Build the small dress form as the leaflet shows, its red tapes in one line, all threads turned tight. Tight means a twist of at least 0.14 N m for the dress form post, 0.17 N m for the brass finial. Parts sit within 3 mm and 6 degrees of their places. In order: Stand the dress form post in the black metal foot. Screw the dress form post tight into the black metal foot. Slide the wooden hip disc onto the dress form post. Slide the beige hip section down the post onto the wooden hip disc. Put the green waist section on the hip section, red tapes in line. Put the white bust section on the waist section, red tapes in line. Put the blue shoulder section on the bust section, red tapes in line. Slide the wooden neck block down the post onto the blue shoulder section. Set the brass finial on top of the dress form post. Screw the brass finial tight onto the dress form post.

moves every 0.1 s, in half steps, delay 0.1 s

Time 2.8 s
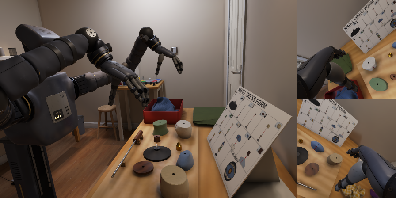C514 R481540404500600500597500476096t515488623i521606624m504606625r487607622l472604602e418517343 L523533508500600500403500524096t515512623i521394624m504394625r487393622l472396602e464531569

hold
R500496500 L500496500
R500488500e500488500 L500488500e500488500
R500474500e500474500 L500476500e500474500
R498464499e500464500 L498464499e500464500
R497454500e500458500 L497454500e501458498
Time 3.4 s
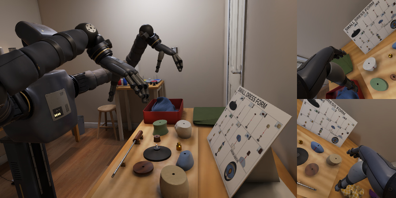C514 R481535403500600500597500476096t515488623i521606624m504606625r487607622l472604602e418512343 L523527507500600500403500524096t515512623i521394624m504394625r487393622l472396602e464526569

R500450500e500454503 L500448500e502454497
R500454500e500458500 L500454500e501456498
R500458500e500458500 L500458500e500458500
R500458500e500458500 L500458500e500458500
R500458500e500458500 L500458500e500458500
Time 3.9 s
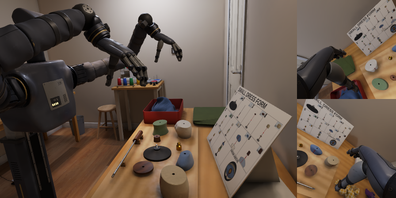C514 R481523403500600500597500476096t515488623i521606624m504606625r487607622l472604602e418502343 L523516508500600500403500524096t515512623i521394624m504394625r487393622l472396602e465516568

R500460500e500460500 L500460500e500460500
R500460500e500460500 L500460500e500460500
R500460500e500460500 L500460500e500460500
R500460500e500460500 L500460500e499460502
R498460499e500460500 L498460499e500460500
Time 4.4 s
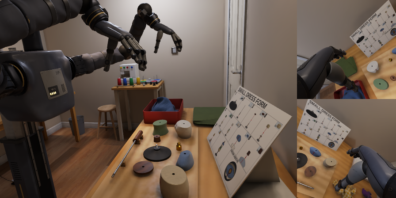C514 R481510404500600500597500476096t515488623i521606624m504606625r487607622l472604602e418489343 L523503508500600500403500524096t515512623i521394624m504394625r487393622l472396602e465502568

R498458499e500460500 L497458500e500460500
R500460500e500460500 L500460500e500460500
R500462500e500460500 L500462500e500460500
R500468500e500462497 L500466500e498462503
R500478500e500470497 L500476500e496470505
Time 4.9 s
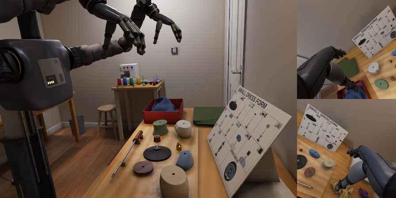C514 R481500403500600500597500476096t515488623i521606624m504606625r487607622l472604602e418480343 L523493507500600500403500524096t515512623i521394624m504394625r487393622l472396602e465493568

R500490500 L500490500
hold
R500498500
hold
hold
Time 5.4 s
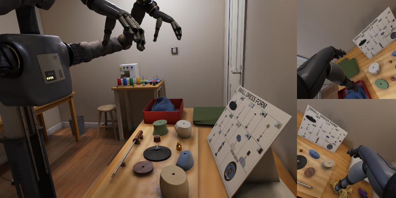C514 R481499403500600500597500476096t515488623i521606624m504606625r487607622l472604602e418476343 L523491507500600500403500524096t515512623i521394624m504394625r487393622l472396602e464489569

hold
B503500507
B510500522
L502500504 B518501541
R509502504 B525501554
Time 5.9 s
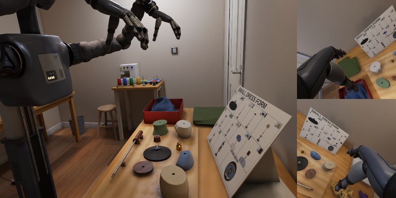C514 R488498409501600500598500482096t515488623i521606624m504606625r487607622l472604602e430476345 L523490516500600500402500518096t515512623i521394624m504394625r487393622l472396602e461489574

B528501560
R505502506 B528502561
L497500500 B526501557
B521501544
R494496495 B513501529
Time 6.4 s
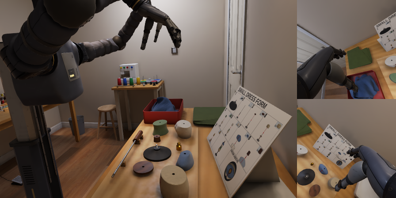C514 R513499435500600500600500503096t515488623i521606624m504606625r487607622l472604602e469476359 L524491547500600500400500497096t515512623i521394624m504394625r487393622l472396602e451490589

L496496495 B505500513
R495498494 L498496493
hold
hold
R502500501
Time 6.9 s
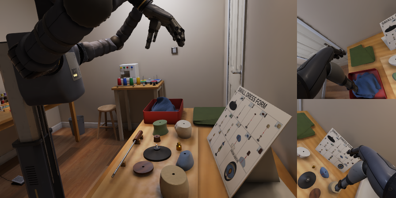C514 R514498437500600500600500506096t515488623i521606624m504606625r487607622l472604602e472476361 L523491549500600500400500495096t515512623i521394624m504394625r487393622l472396602e449489590

hold
hold
hold
hold
hold
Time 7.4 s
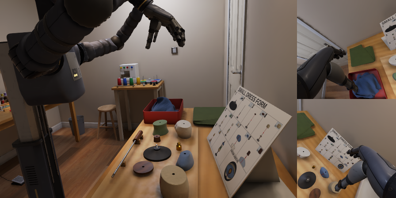C514 R514499437500600500600500506096t515488623i521606624m504606625r487607622l472604602e472476361 L524491549500600500400500495096t515512623i521394624m504394625r487393622l472396602e449489590

Li501500500r500508501l500501501
Li502500500m501500500r500538496l502520507
Li502500500m502500500r502563471l505552498
Lr502552451l507562471
Lr502525452l505540452
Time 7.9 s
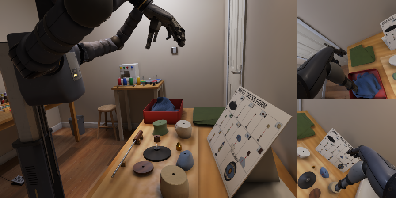C514 R515499437500600500600500506096t515488623i521606624m504606625r487607622l472604602e472476361 L524491549500600500400500495096t515512623i523395624m505394625r488448605l475436606e449489590

Lr501504474l502512464
Ll500499483
Ll500499496
R497514488 L493514490t500492501i500511501m500508500r500500499l500500497
R489538464 L480542470504502501500t500488501i500515501m500512500r500500499
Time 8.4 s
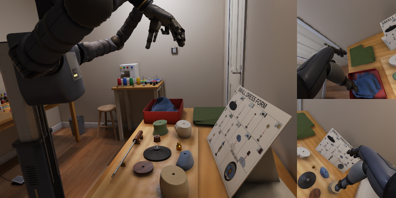C514 R515499437500600500600500506096t515488623i521606624m504606625r487607622l472604602e472476361 L524491549500600500400500494096t515512623i523395624m506394625r490460567l478461561e449489590

R483562442507492500500 L469566452507502500500t500487501i501513500m500512500
R479578427516478502500 L462580437510500500500t500488500i501511500m500512500
R477586418519470504500 L459588432510498500500t500487500i500512500m500512500
R478588416519466504500 L457592431509496502500t500488500i500512500m500512500
R478588419519474504500 L457592433509494502500t500488500i500511500m500512500e522518487
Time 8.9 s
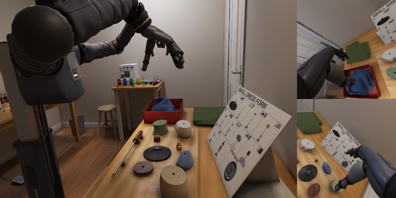C514 R509521417496599513597500526096t515488623i521606624m504606625r487607622l472604602e449495337 L513515532500600509400500494056t515489624i524420625m506416625r490460566l478461560e449497591

R479586422519490504500 L458592436509492502500t500491500i500505500m500510500
R479586422519506504500 L458592436509492502500t500498500i500503500m500505500
R477588420521518506500 L459592434510494503500t500498500m500503500
R476586422518522506500e438504489 L459592434510498503500t500498500i500502500r500500499e553518455
R479578427516520505500e415498494 L457592433509500502500t501490498i499506499m500505498r500499498l501499498e551500448
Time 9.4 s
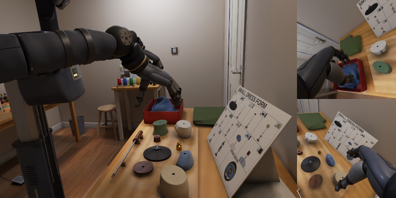C514 R503543398493595529597500522096t515488623i521606624m504606625r487607622l472604602e423501328 L502538516498599517401500488041t515482624i524426625m506426625r490460566l478461560e459503584

R482568437516514502500e431494496 L459592434510504500500t500498500i500502500m500502500r500499500l501500500e555494439
R484554448512508501500e453494500 L457592433510510500500i500498500m501499500r500500501e560496430
R491536466507502500500 L457592433509514502500l500500501e559498421
R496516485e491506498 L458592436509520502500i500498500e551518418
Re500496500 L458592436510526500500e543548419
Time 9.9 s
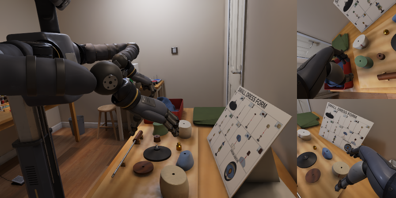C514 R499558385495591540599500514096t515488623i521606624m504606625r487607622l472604602e407501327 L490564498500596527400501497037t515479624i524427625m507427625r490460566l479461559e474503566

R502498501 L455592437510528500500e535560416
L457590441510526500500e526560415
L461586441508522499500e517562418
L469576452506516499500e503564435
L478564466506510499500e497558458
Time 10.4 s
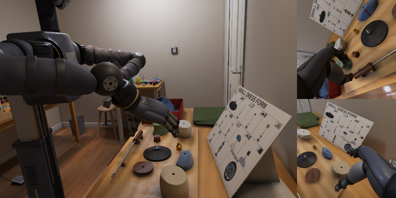C514 R499558385494591540599500514096t515488623i521606624m504606625r487607622l472604602e407500327 L479590481508593535402500521037t515479624i524427625m507427625r490460566l479461560e483522539

L486544482e495538474
L494518495500502500500
hold
hold
hold
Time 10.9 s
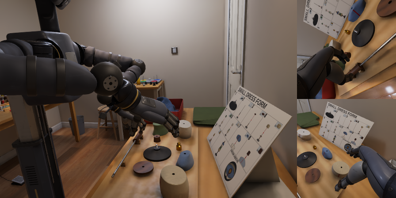C514 R499558385494591540599500514096t515488623i521606624m504606625r487607622l472604602e407500327 L477596478509593537403500524037t515479624i524427625m507427625r490460566l479461560e482526536

L503516502
L507532508
L508538513
L506538515
L503532512
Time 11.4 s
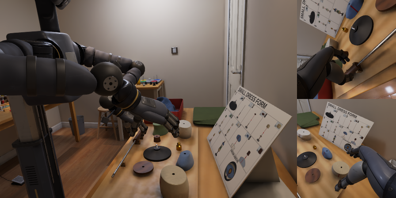C514 R499558385494591540599500514096t515488623i521606624m504606625r487607622l472604602e407500327 L478603480509593537403500523037t515479624i524427625m507427625r490460566l479461560e481529537

L501524508
L501512506e492514507
hold
L500500500
hold
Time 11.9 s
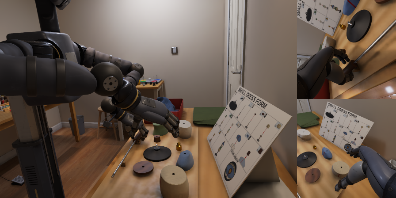C514 R499558385494591540599500514096t515488623i521606624m504606625r487607622l472604602e407500327 L479607482509593537403500523037t515479624i524427625m507427625r490460566l479461560e479532540

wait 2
Lt500491500i500508500m500508500
Lt500488500i500511500m500511500
Lt500488500i500512500m500511500
Lt500497499i500500499m499499500r500500499
Lt501485495i499506498m499502498r500500498l500500498
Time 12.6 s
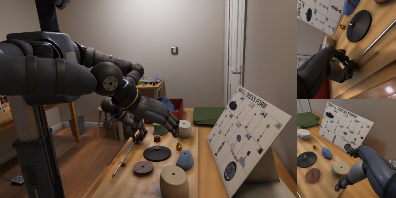C514 R499557385494591540599500514096t515488623i521606624m504606625r487607622l472604602e407500327 L479607482509593536403500523023t515473626i524434626m507437625r490460566l479461560e479532539

L500500500t503471488i498513495m499509495r500500497
Lt504463482i497519493m499514493r500500497l501500497
Lt504465483r500500497
Lt504463483i499518494m499516493r500500497l501499497
Lt504464483r500500497
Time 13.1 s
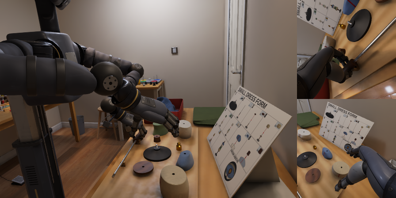C514 R499557385494591540599500514096t515488623i521606624m504606625r487607622l472604602e407500327 L478607482508593537403500523018t516469623i522436624m505437623r490460563l479461556e479532540

Lm500516493r500500497l500500498
Lt503463482r500499497l500500498
hold
L502488494
L503468492r499499498l500499498
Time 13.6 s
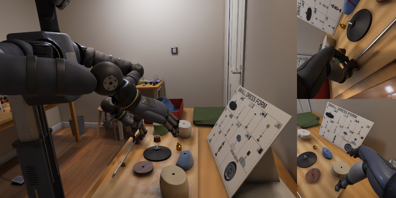C514 R499557385494591540599500514096t515488623i521606624m504606625r487607622l472604602e407500327 L478607483508593537403500523017t516470624i523437625m506438623r490459558l479460553e479532540

L508452489490500500500
L512452484476500505500t502466485i497515495m500514494
L518458483467500508500t500474490i498511496m500511496r500499499l500499499e495468554
L519464484463500510500t501470488i498513496m499512495e487472560
L519470484461500508500t502467485i498515494m499514494r500498499e479482564
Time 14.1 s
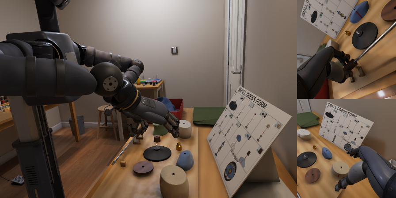C514 R499558385494591540599500514096t515488623i521606624m504606625r487607622l472604602e407501327 L481597478505597523403500523018t516469624i524437625m506437624r490458556l478459551e480526547

L520474483461500508500t503463482i497517493m499517492e475490561
L520478480458500509500e473490560
L520478480458500509500e471494553
L522478481461500508500
L522482481461498508500
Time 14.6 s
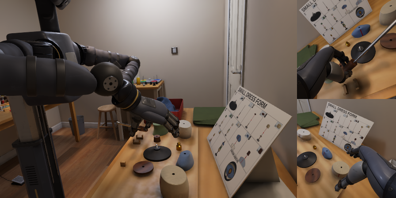C514 R499557385494591540599500514096t515488623i521606624m504606625r487607622l472604602e407500327 L487590471496598482403500523017t515469624i523437625m505437624r490457555l478458550e471523565

L522484481461498508500
L523484480460500507500
L521484478458500509500
L521484478460498510500e477516520
L522486477461500508500t502464483e480520513
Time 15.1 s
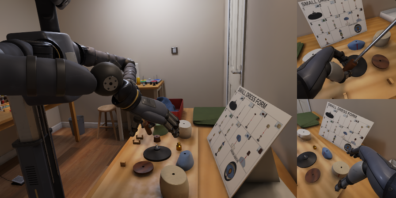C514 R499558385494591540599500514096t515488623i521606624m504606625r487607622l472604602e407500327 L493585464488584447402500522017t515469624i523437625m505437624r490457555l478458550e464527574

L522488477460500507500e478528509
L521488476460498507500e478538503
L521490476461498508500e477546498
L522492474462500507500
L521496476465500506500
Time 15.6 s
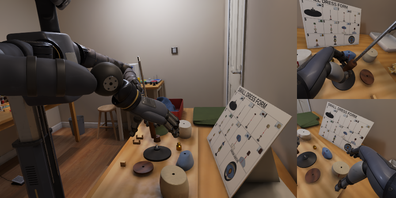C514 R499557385494591540599500514096t515488623i521606624m504606625r487607622l472604602e407501327 L499581456483558420402500521017t514469624i523437625m505437624r490457555l478458550e458538574

L516504482470498507500
L509516492476498505500
L502516497483500502500
L498508499
hold
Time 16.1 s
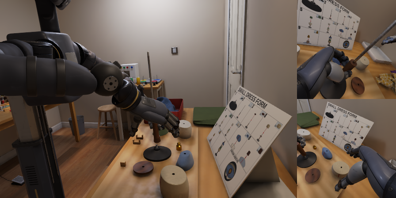C514 R499558385494591540599500514096t515488623i521606624m504606625r487607622l472604602e407501327 L502582452480537409402500521017t514469624i523437625m505437624r490457555l478458550e453548571

hold
L499506502
L496512505
hold
L499502502
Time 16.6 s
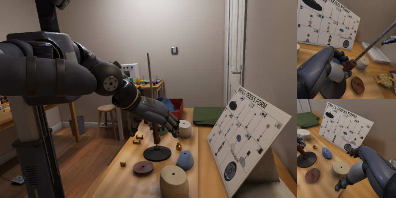C514 R499558385494591540599500514096t515488623i521606624m504606625r487607622l472604602e407501327 L501584453480537409402500521017t514469624i523437625m505437624r490457555l478458550e452549571

hold
hold
L500500500
L500502500
L498506499
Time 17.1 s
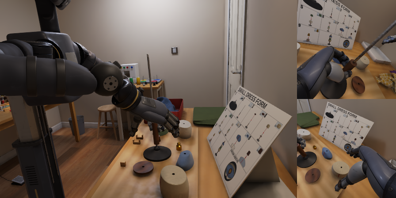C514 R499558385494591540599500514096t515488623i521606624m504606625r487607622l472604602e407501327 L501584453481537409402500521017t514469624i523437625m505437624r490457555l478458550e452549571

L498508499
L500508500
L499510502
L499512502
L500510500
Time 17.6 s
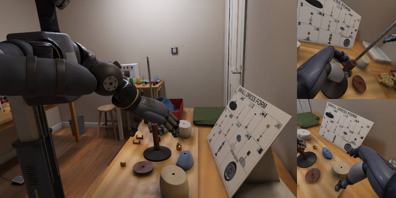C514 R499558385494591540599500514096t515488623i521606624m504606625r487607622l472604602e407501327 L501587452480537409402500521017t514469624i523437625m505437624r490457555l478458550e451550570

L500508500
hold
hold
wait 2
Ri501500500r500494501l500499500
Ri502500500m501500500r500467498l502482507
